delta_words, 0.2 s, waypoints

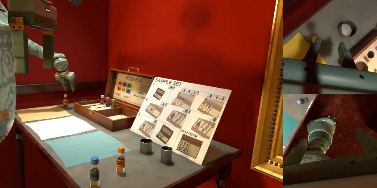R -209 41 466, 0 100 0, 1 0 -100, 110. L -448 271 1444, 11 86 49, 98 -1 -20, 41. Base. Camera 1200, 1 19 98, 100 -5 0

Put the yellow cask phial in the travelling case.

R right 0 L left 26 down 6 away 3 ccw 3 B500500500
